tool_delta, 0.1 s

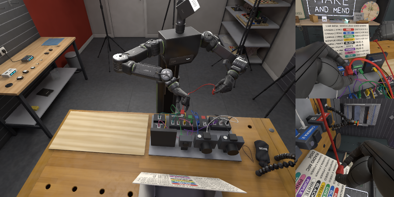R 163 631 588, -11 66 -74, 97 -9 -23, 7, tips 12 25 104, 13 52 105, 5 38 52, -8 36 47, -18 36 43. L 367 616 721, -73 68 -1, 6 8 99, 8, tips 13 -25 104, 13 -54 105, 5 -38 53, -9 -36 47, -18 -35 43. Base. Camera 925, -2 68 74, 100 4 0

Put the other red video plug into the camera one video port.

R500499500500500500493t502520493i503482493m500500500r500500500l500500500 L500500500500500500492t500493498i501507498m500500500r500500500l500500500 B511517495
